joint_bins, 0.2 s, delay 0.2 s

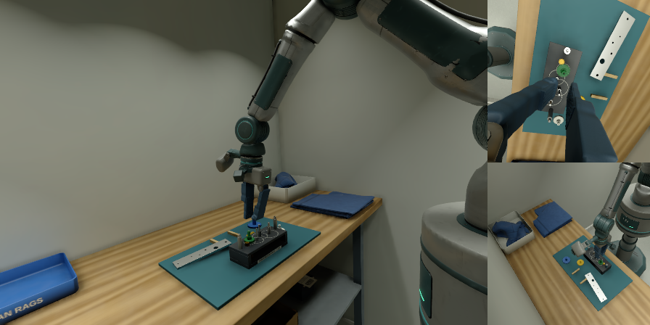R joints -4 35 108 2 30 102, 579 42 128, 11 2 -99, 98 -16 10, 20. Torso joints 282. Base. Camera 178 582 370, 60 -79 -13, -80 -59 -8

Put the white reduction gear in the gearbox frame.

144 131 128 127 121 115 58 128 128 128 128
